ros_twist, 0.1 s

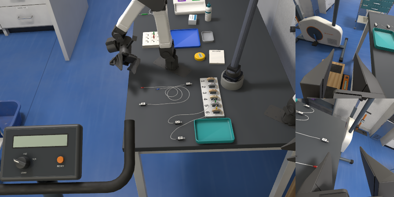R 294 -367 115, 76 56 -33, 64 -54 54, 64. L 301 365 106, 69 -64 -34, -70 -71 -9, 45. Camera 1022 443 1034, -50 -49 -72, -63 77 -8

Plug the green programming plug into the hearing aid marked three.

right_twist: {linear: {x: -0.002, y: 0.050, z: 0.020}, angular: {x: -0.64, y: 0.11, z: 0.37}}
right_gripper: {position: 0.026}
left_twist: {linear: {x: 0.000, y: -0.112, z: 0.021}, angular: {x: 0.46, y: -0.29, z: -0.68}}
left_gripper: {position: 0.028}
